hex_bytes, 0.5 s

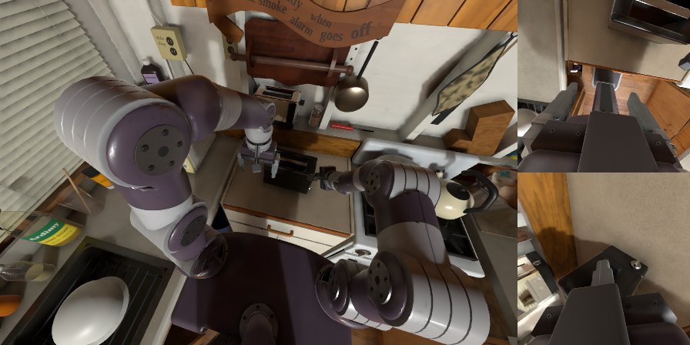R 276 676 445, -8 76 65, 10 65 -75, 0. L 0 476 336, 0 100 0, 97 0 -24, 94. Camera 1698, 0 83 56, 100 0 0

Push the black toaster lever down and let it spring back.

7EB4B255485D8067F8FFF800804800800800800000
